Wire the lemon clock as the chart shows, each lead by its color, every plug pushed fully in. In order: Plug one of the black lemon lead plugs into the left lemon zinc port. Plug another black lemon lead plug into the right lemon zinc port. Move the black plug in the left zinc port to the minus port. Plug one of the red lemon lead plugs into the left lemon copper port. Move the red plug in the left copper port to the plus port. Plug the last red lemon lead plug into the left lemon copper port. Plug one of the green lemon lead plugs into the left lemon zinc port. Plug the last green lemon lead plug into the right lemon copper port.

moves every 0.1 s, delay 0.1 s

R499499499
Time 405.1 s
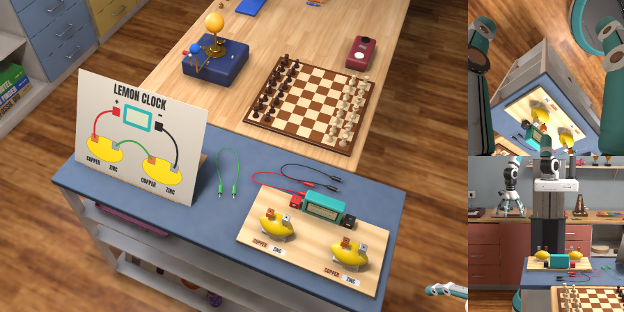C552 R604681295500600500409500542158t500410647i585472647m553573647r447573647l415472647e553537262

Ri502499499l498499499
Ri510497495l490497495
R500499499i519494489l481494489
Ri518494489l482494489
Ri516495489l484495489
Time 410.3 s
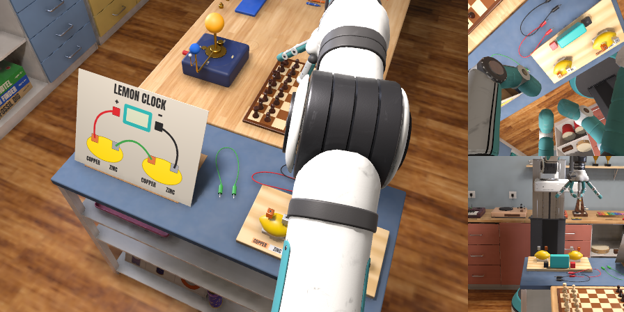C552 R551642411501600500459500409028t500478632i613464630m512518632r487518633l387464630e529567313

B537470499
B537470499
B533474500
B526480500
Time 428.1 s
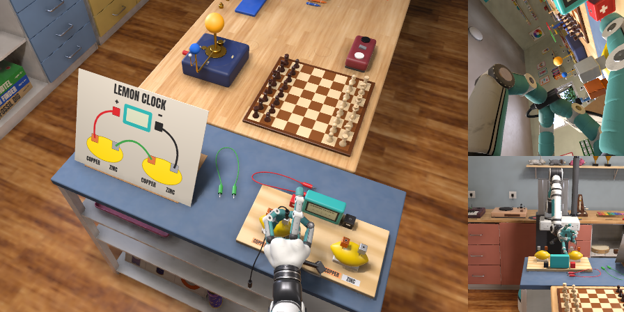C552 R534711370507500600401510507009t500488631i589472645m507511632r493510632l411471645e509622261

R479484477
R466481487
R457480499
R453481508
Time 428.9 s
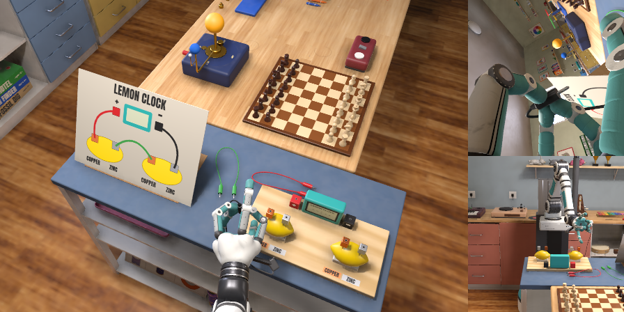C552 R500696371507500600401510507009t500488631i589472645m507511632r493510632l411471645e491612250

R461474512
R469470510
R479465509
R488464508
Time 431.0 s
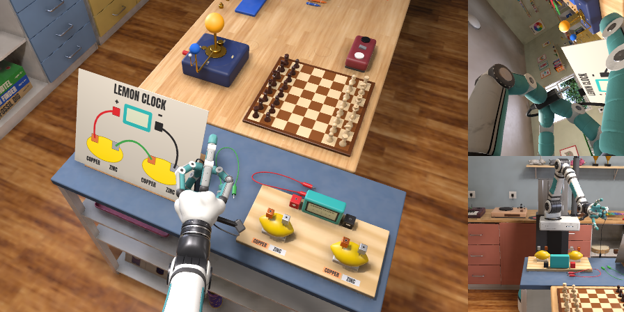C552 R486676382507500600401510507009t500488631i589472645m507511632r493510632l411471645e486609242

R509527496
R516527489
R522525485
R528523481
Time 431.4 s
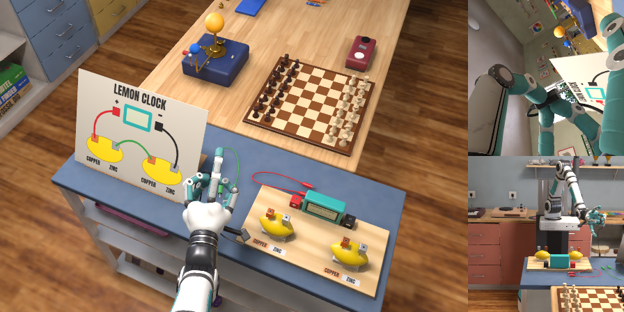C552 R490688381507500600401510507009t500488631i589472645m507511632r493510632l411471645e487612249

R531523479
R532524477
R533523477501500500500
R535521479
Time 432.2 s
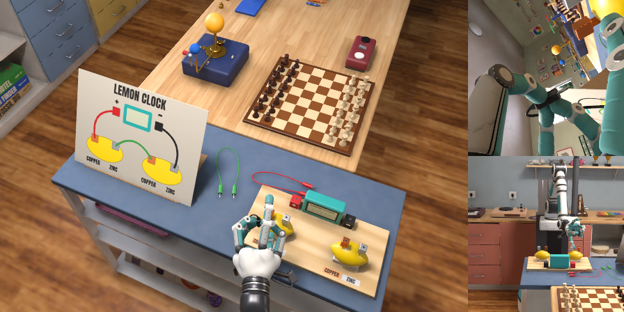C552 R518707365507499600401510507009t500488631i589472645m507511632r493510632l411471645e501617257

R534507507
R524505514
R515504520
R506503521
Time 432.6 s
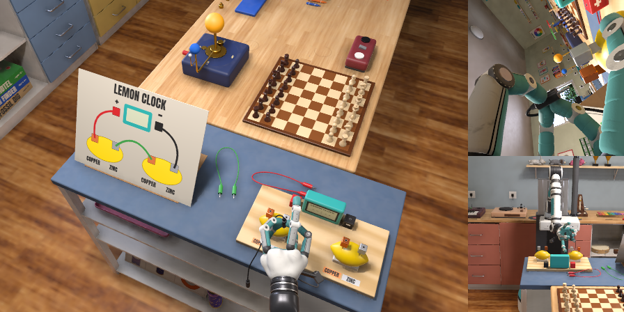C552 R532711368506499600401510506009t500488631i589472645m507511632r493510632l411471645e509622261

R502502518
R501501513
R501501508
R501500504
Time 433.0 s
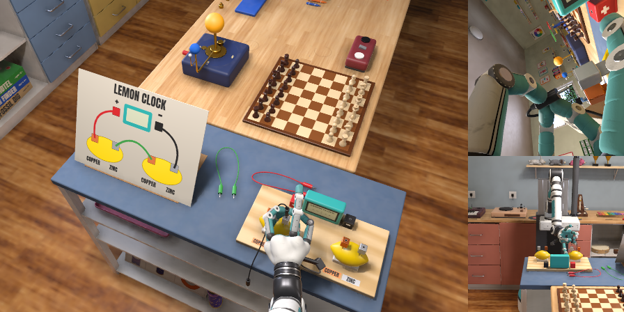C552 R534713376507499600401510507009t500488631i589472645m507511632r493510632l411471645e510626265

hold
hold
hold
hold
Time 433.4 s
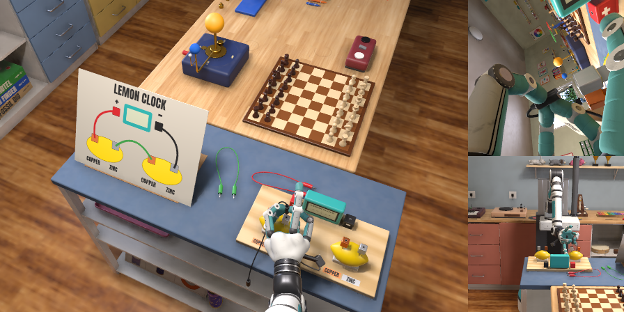C552 R534713378507500600401510507009t500488631i589472645m507511632r493510632l411471645e510626266

R500497494
R500495488
R500493482
R499493478
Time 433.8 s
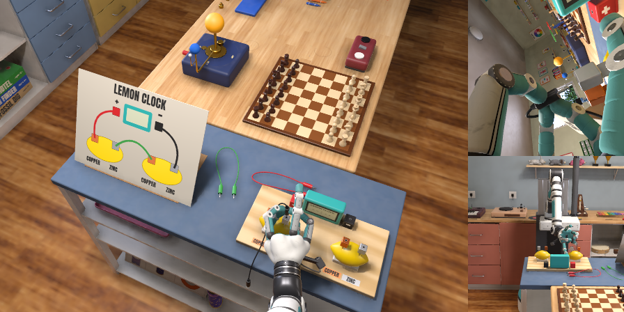C552 R534712375507499600401510507009t500488631i589472645m507511632r493510632l411471645e510625264

R496491475
R492488473
R482484478500501499500
R470480486500502499500
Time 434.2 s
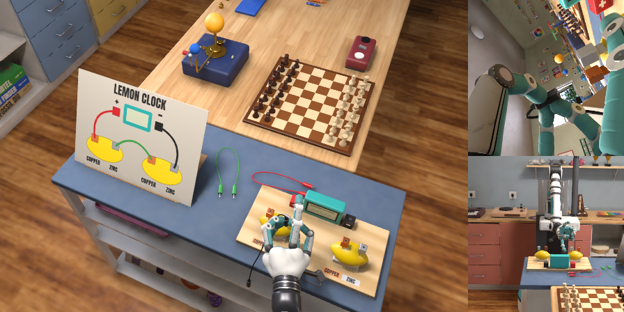C552 R532709365507500600401510507009t500488631i589472645m507511632r493510632l411471645e508619258

R460478496500504500500
R457478501501506500500
R456478505501507500500
R457478507500508500500
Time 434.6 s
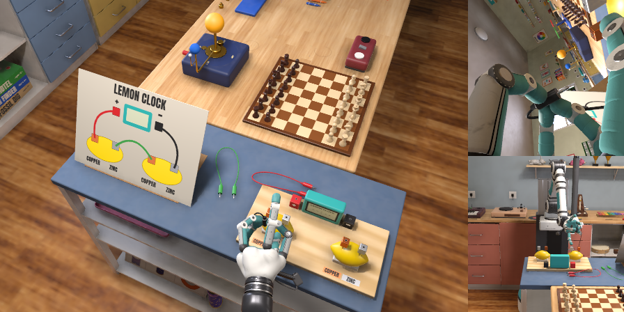C552 R517700363513499599401511513009t500488631i589472645m507511632r493510632l411471645e497613250

R458478509500508500500
R460480509500508501500
R464480510500508501500
R466479510500508500500
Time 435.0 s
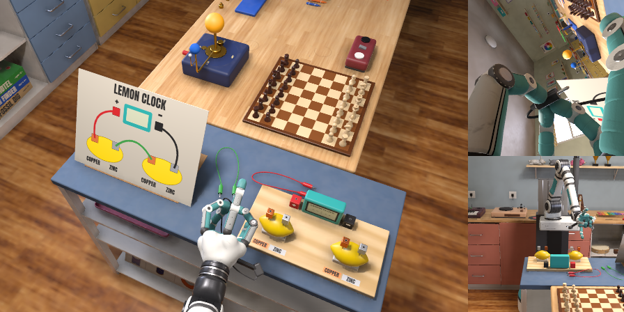C552 R497690368526500597404510526009t500488631i589472645m507511632r493510632l411471645e484610245

R469477509500507500500
R473474508501506500500
R481467507501506500500
R488461506500506500500
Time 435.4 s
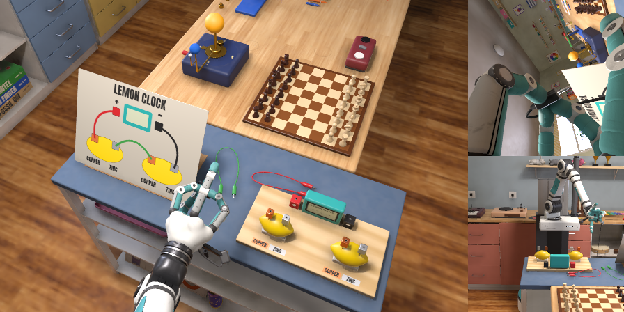C552 R486682372535499594407510535009t500488631i589472645m507511632r493510632l411471645e480609243

R496460506500505500500
R501464507500504500500
R504471508500503500500
R505477509
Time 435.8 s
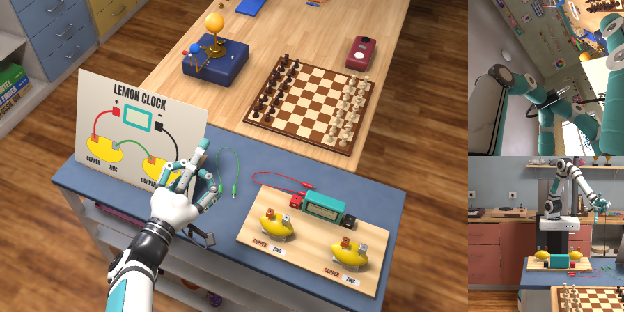C552 R483666375542500591410510542009t500488631i589472645m507511632r493510632l411471645e479608238

R505483509
R505488507
R503491505
R502494503
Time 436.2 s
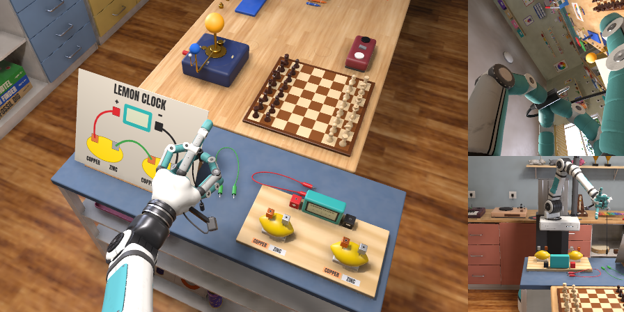C552 R485659379543500590410510543009t500488631i589472645m507511632r493510632l411471645e480607238

R501496500
R501498499
hold
hold
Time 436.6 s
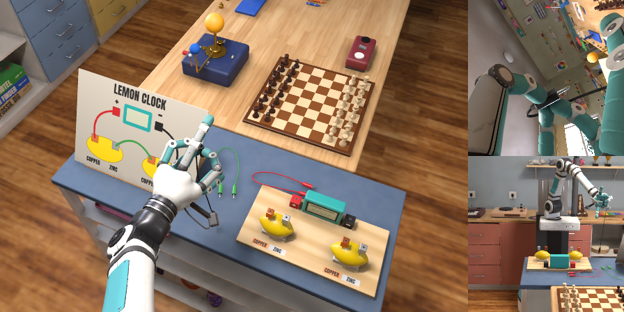C552 R485658380543499590410510543009t500488631i589472645m507511632r493510632l411471645e480607238

R499499499
R496499500
R493500501
R491500502
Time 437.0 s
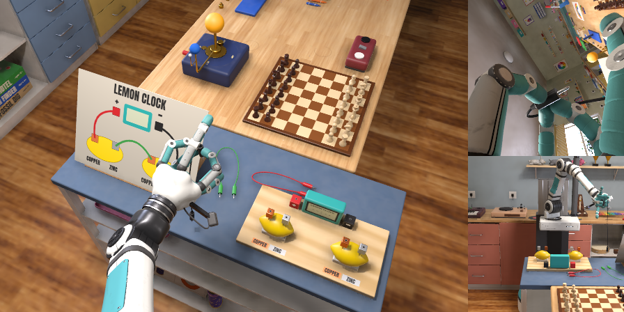C552 R484658381543499590410510543009t500488631i589472645m507511632r493510632l411471645e480608238

R489501502
R487502503
R483502505
R480503506
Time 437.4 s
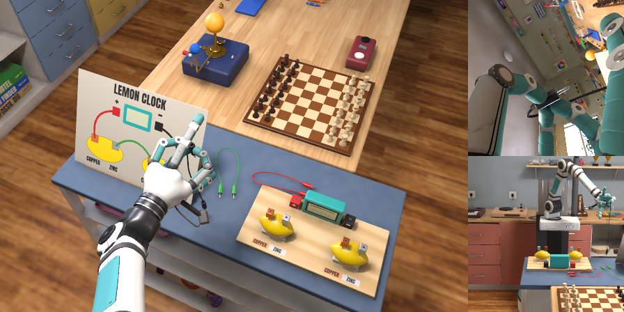C552 R478659383543499590410510543009t500488631i589472645m507511632r493510632l411471645e477609242

R479507506
R478511506
R483522504
R490532502
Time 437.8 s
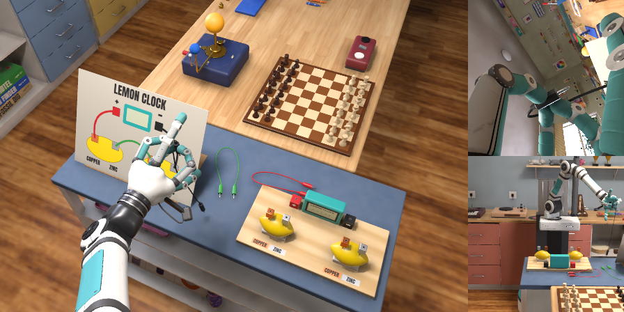C552 R469663386543499590410510543009t500488631i589472645m507511632r493510632l411471645e473612248

R504533497501499500500
R517526492500498500500
R526517488500497500500
R528511487500497500500
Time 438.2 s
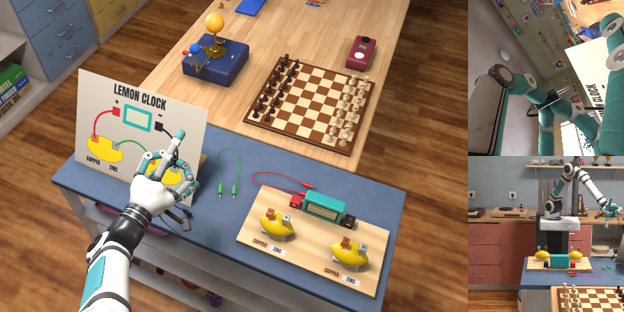C552 R471675385542499591410510542009t500488631i589472645m507511632r493510632l411471645e472614252

R529508487500497500500
R529505487500496500500
R529502486500495500500
R530501486500496500500
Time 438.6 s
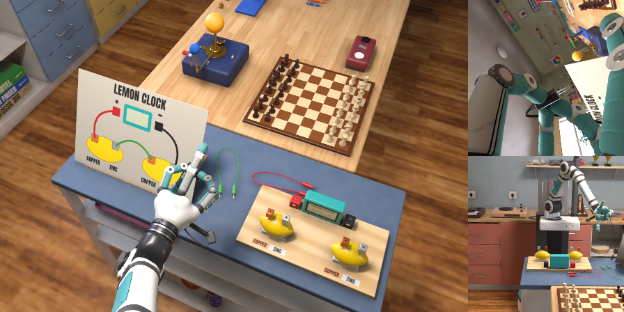C552 R483680380537499593408510537009t500488631i589472645m507511632r493510632l411471645e478612248

R530501486500496501500
R530500486500495501500
R531500486500495500500
R531500486500495500500
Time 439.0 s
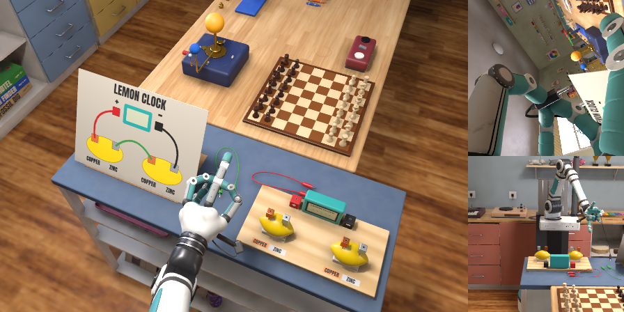C552 R495680375530499595405510530009t500488631i589472645m507511632r493510632l411471645e484609243

R530501486500494500500
R530504486500494500500
R530511486500495500500
R529519487500494500500
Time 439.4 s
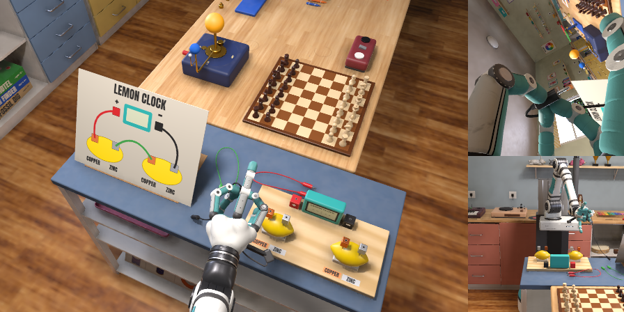C552 R507682369522500598403510522009t500488631i589472645m507511632r493510632l411471645e489607238

R528529488500494500500
R527536488500494500500
R527539491500494500500
R528539494500494500500
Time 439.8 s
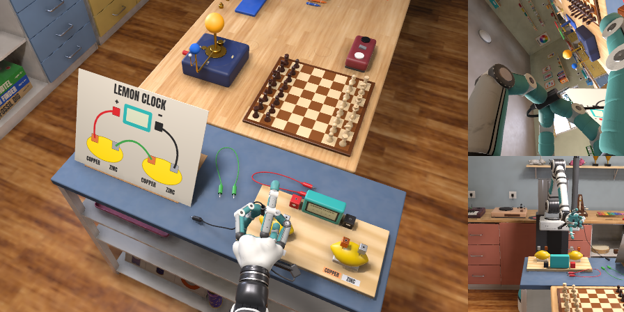C552 R519693364513500599401510513009t500488631i589472645m507511632r493510632l411471645e496610245

R528534501501496500500
R527527508501498500500
R520518517
R512511522
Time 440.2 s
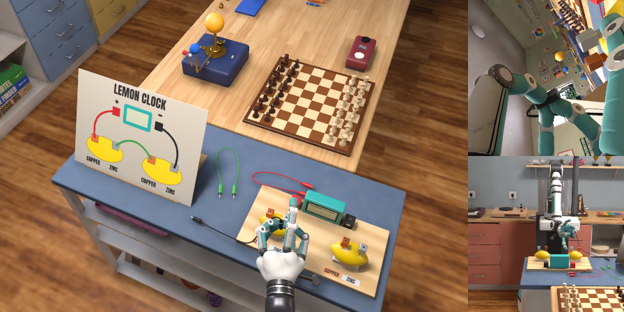C552 R530709364507499600401510507009t500488631i589472645m507511632r493510632l411471645e507619258

R505506522
R502503519
R501502515
R501501510
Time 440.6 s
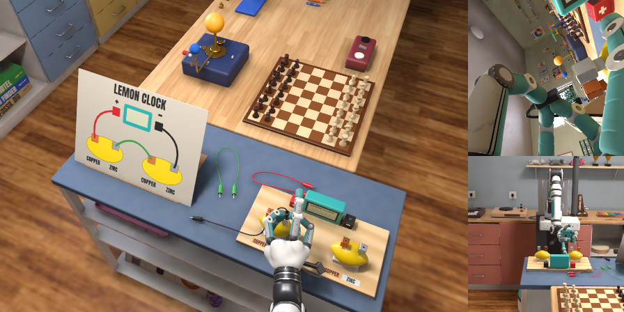C552 R534712374507499600401510507009t500488631i589472645m507511632r493510632l411471645e510625264

R501500505
hold
hold
hold
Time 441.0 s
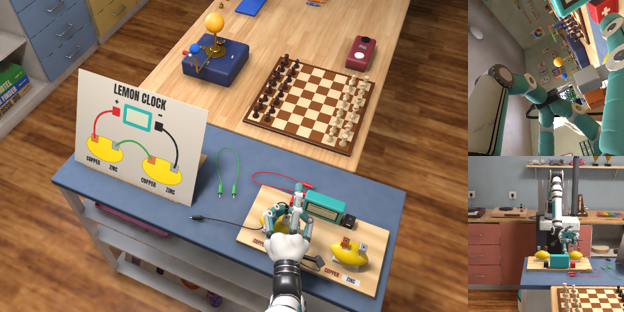C552 R534713377507499600401510507009t500488631i589472645m507511632r493510632l411471645e510626266

hold
hold
hold
hold
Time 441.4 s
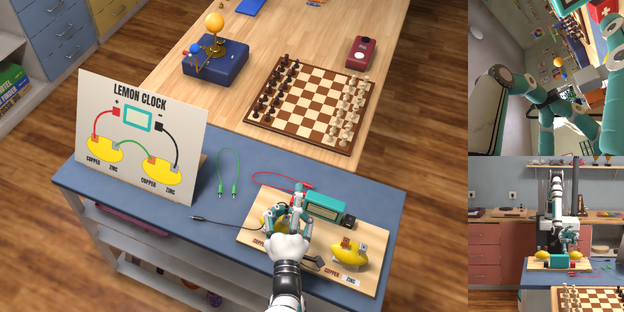C552 R534713377507499600401510507009t500488631i589472645m507511632r493510632l411471645e510626266

R500500499
R500502499499500500500
R500504499
R500504498
R500505498
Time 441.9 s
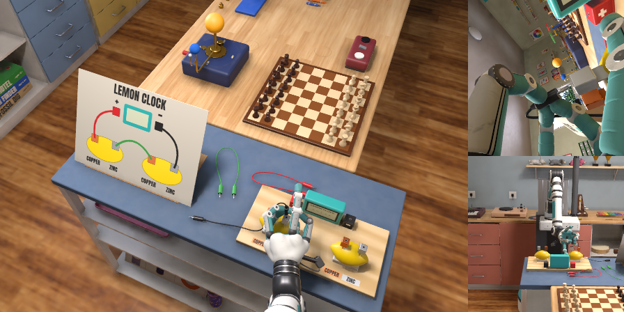C552 R534714377507500600401510507009t500488631i589472645m507511632r493510632l411471645e510626266

R501505499500500501500
R501505499
R500506499500500502500
R500506499
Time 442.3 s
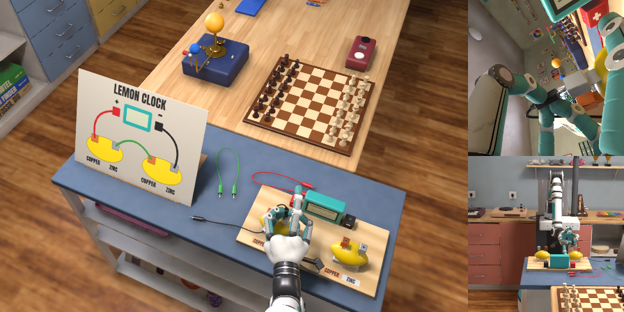C552 R534716377507500600401510507009t500488631i588470645m506510632r493510632l411471645e511628267

R500507499500500503500
R500506499
R500499499500500500500
R499498499
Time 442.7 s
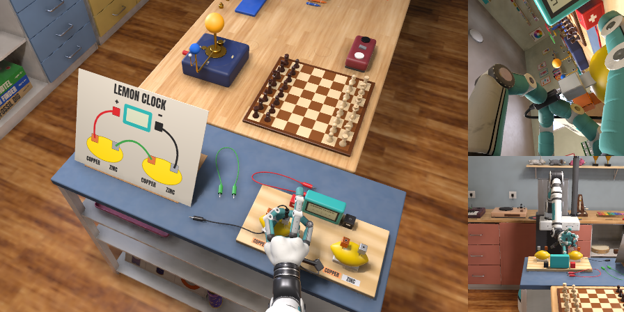C552 R535717377507500600401508507008t500488631i589470645m506511632r493510632l411471645e511628268

hold
hold
hold
hold
R499499500
